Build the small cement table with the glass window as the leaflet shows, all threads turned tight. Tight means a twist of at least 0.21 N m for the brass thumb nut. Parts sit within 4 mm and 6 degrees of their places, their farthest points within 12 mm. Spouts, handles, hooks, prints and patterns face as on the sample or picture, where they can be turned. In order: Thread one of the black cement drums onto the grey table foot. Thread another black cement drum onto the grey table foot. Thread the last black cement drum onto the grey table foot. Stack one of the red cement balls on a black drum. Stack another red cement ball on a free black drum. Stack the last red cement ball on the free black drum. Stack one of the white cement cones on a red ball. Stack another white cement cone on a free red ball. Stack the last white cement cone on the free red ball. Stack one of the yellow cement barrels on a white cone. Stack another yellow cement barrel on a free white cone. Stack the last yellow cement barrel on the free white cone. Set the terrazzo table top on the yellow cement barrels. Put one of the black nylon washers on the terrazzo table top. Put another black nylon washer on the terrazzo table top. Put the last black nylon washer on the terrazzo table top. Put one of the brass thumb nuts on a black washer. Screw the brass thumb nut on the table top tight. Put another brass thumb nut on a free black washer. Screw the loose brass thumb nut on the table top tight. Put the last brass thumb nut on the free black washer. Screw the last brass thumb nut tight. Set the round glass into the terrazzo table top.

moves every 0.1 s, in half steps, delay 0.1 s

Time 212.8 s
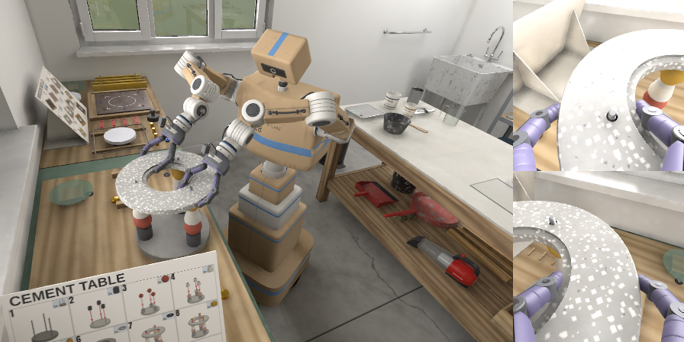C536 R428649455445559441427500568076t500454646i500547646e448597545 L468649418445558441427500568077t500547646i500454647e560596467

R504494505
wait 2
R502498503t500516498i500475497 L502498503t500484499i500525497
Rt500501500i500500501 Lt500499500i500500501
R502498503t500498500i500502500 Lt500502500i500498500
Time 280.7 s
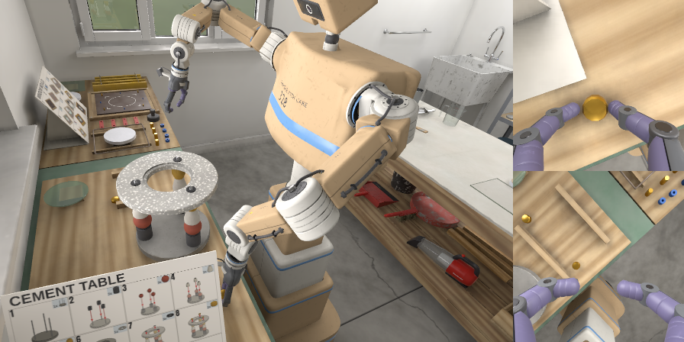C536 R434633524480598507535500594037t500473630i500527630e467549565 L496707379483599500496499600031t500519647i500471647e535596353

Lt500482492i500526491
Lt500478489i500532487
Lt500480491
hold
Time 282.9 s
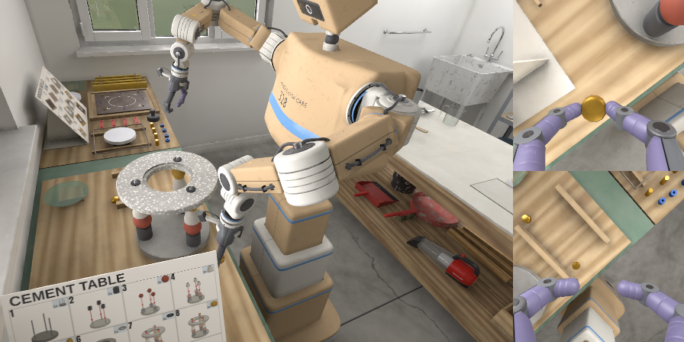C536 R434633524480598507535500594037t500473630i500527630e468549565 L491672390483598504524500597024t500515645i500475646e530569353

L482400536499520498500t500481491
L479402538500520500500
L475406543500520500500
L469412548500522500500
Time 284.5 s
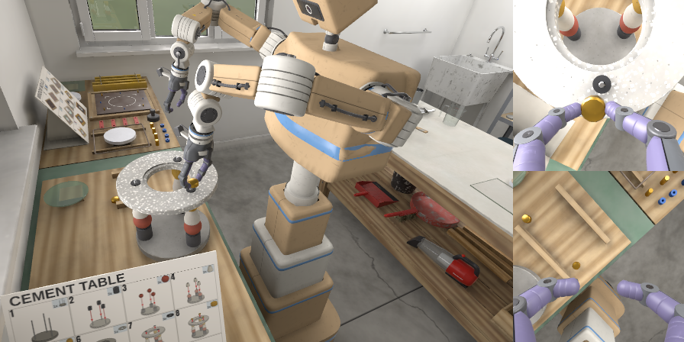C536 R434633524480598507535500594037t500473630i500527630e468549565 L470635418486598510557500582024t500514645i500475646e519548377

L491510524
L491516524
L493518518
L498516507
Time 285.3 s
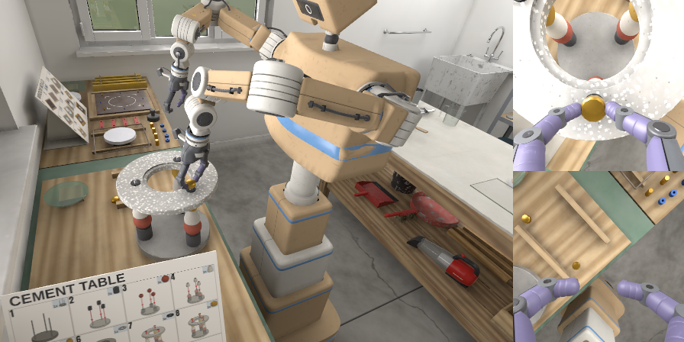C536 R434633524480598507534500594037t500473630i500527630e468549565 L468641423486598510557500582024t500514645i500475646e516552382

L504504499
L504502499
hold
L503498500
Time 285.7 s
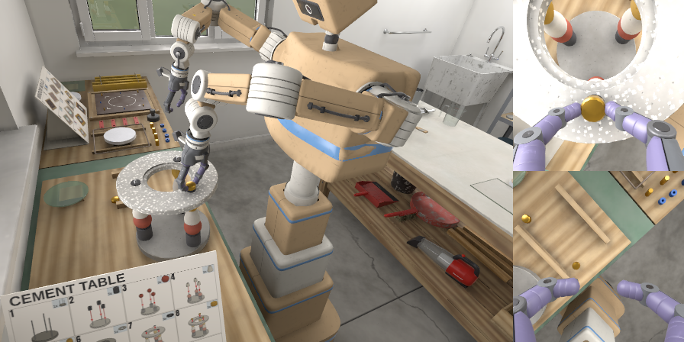C536 R434633524480598507535500594037t500473630i500527630e468549565 L467642423486598510557500582024t500514645i500475646e516553382

hold
hold
L504498499500514500500
L504498499500528500500
L504498499500532500500
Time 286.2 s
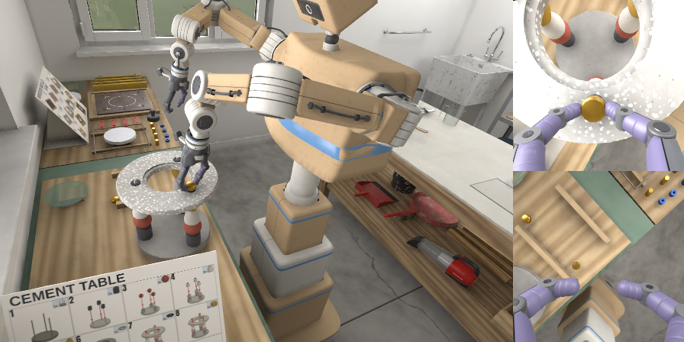C536 R434633524480598507535500594037t500473630i500527630e468549565 L468642423487599511565500576024t500514645i500475646e516553382

L504498499500532500500
L504498499500534500500
L504498499501534502500
L504498499501534502500e501484512
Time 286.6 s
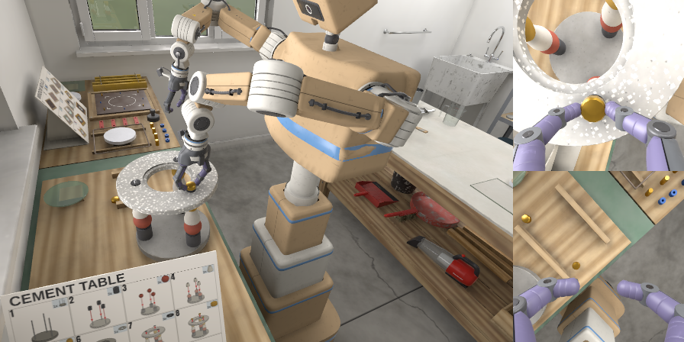C536 R434633524480598507535500594037t500473630i500527630e468549565 L468642423489599513581501559024t500514645i500475646e517551382

L504498499500534500500e503468528
L503498500500534500500e504460539
L504498499500530500500
L504498499500518500500
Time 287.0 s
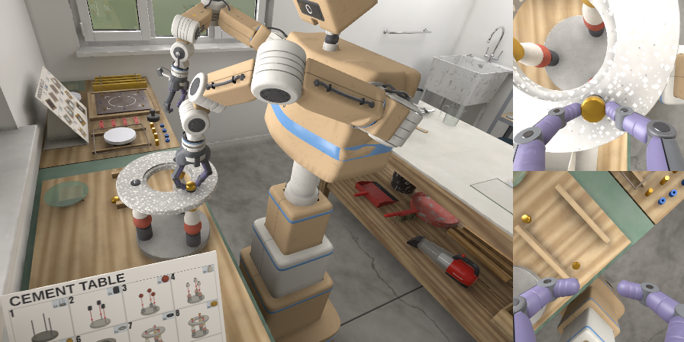C536 R434633524480598507535500594037t500473630i500527630e468549565 L468642423493599515592501538024t500514645i500474646e518544388

hold
hold
Lt500486494i500524491
Lt500495498i500509498
L503498500502500499500t500501500i500499500
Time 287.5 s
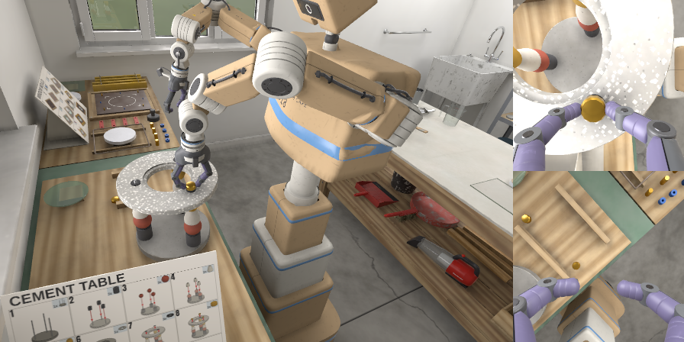C536 R434633524480598507535500594037t500473630i500527630e468549565 L468642423493599515594501535024t500515645i500474646e518543389

Lt500503500i500497500
Lt500505500i500496500
L504500499
hold
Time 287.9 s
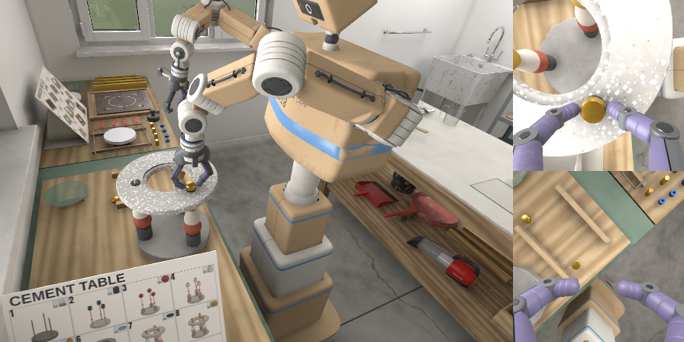C536 R434633524480598507535500594037t500473630i500527630e468549565 L468642423494599516594500535033t500520645i500470646e518543389

Lt500507500i500501500
Li500504500
Lt500506500
hold
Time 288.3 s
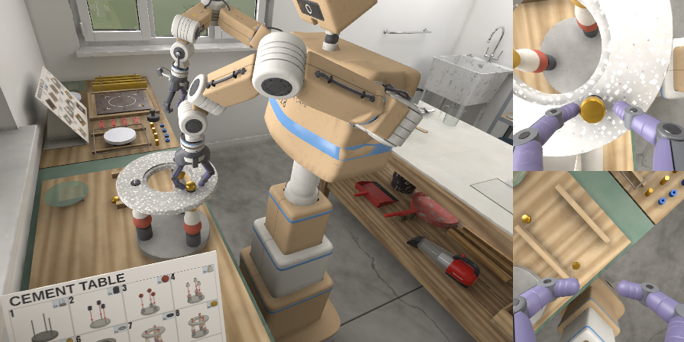C536 R434633524480598507535500594037t500473630i500527630e467549565 L468642423494599516594500535038t500526645i500472646e518543389

L502496499496500501500
L502496499490500497500i500502500
L500498500485500494500
L500498500489500496500
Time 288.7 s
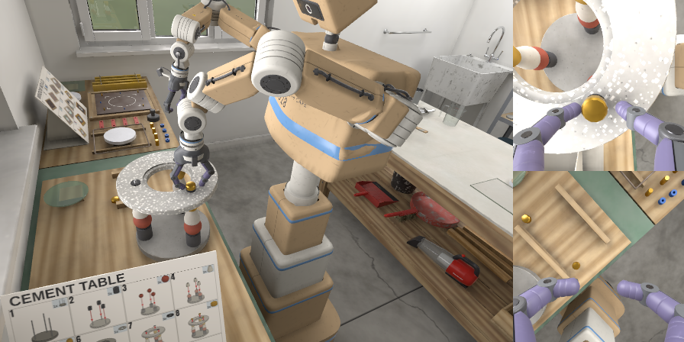C536 R434633524480598507535500594037t500473630i500527630e468549565 L467642423497600509594500535038t500527645i500473646e517543394

L502498499494500499500
L503498498i500500501
Li500499500
hold
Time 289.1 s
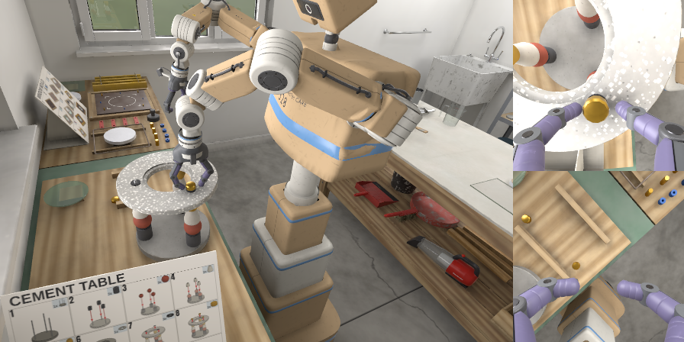C536 R434633524480598507535500594037t500473630i500527630e467549565 L467642422497600508594500535038t500527645i500473647e517543396

Lt500500501
hold
hold
hold
L503498498499494498500
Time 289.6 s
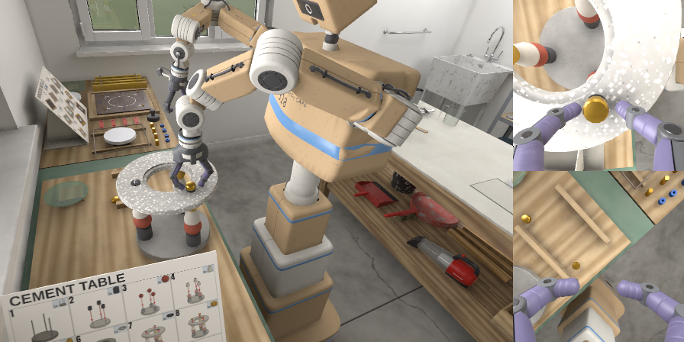C536 R434633524480598507535500594037t500473630i500527630e467549565 L467642423497600507594500535038t500528646i500473646e517544396

L502498499495474496500
L503496500495474496500
hold
hold
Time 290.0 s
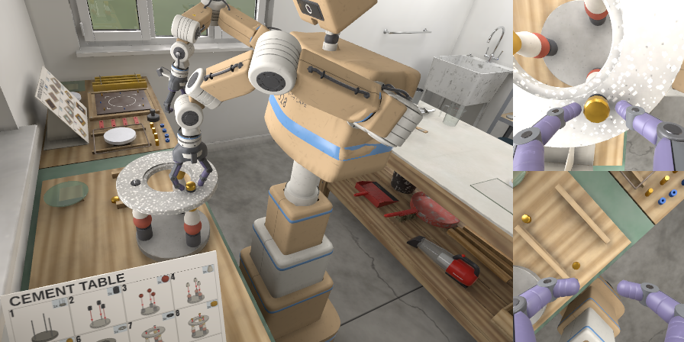C536 R434634524480598507535500594037t500473630i500527630e467549565 L467642423498600505588499547038t500527646i500473646e516544398

L503498498
hold
Lt500494499i500504500
hold
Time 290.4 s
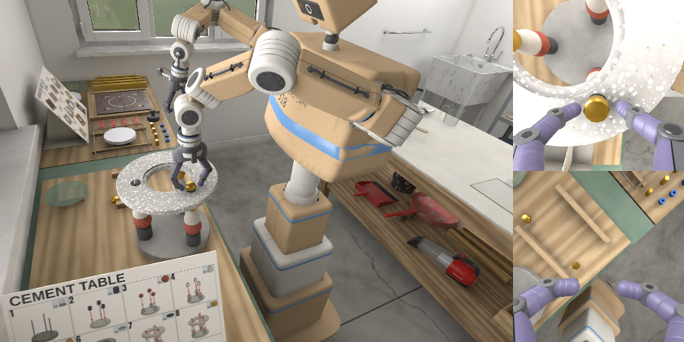C536 R434633524480598507534500594037t500473630i500527630e467549565 L467642422498600505588500547037t500526646i500473646e516545398

Lt500494500i500504501
Lt500496500i500504500
Li500505500
Lt500497499i500506498
Lt500491497i500515495
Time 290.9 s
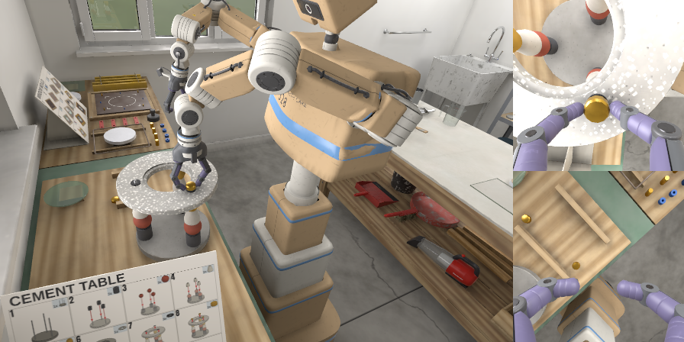C536 R434633524480598507535500594037t500473630i500527630e467549565 L467642422498600505588500547025t500519646i500478646e516545398

Lt500486494i500522491
Lt500487495i500521492
Lt500487495
hold
hold
Li500520493
Lt500488496
L506494498
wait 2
Lt500492497i500515495
Lt500497499i500505499
Lt500501500i500499500
Lt500503500i500497500
Lt500505500i500496500
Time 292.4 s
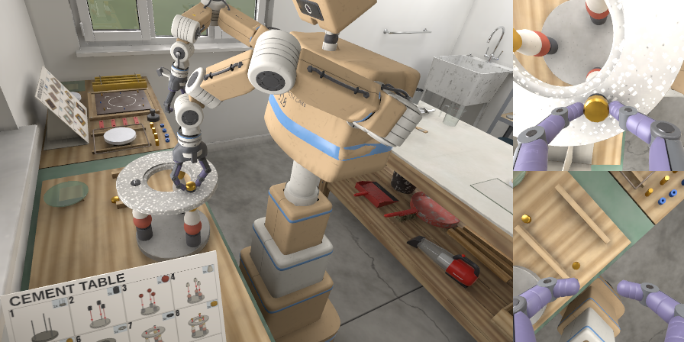C536 R434633524480598507535500594037t500473630i500527630e467549565 L467642422498600505588500547027t500520646i500476647e517544398

Lt500508500i500495500
hold
Li500499500
hold
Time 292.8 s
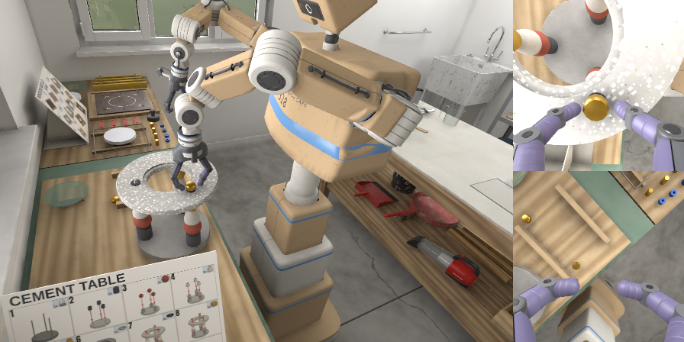C536 R434633524480598507535500594037t500473630i500527630e467549565 L467642422498600505588500547040t500528646i500471647e517544398

hold
L504498499500492500500
L504498499502454499500
L504498499503412498500
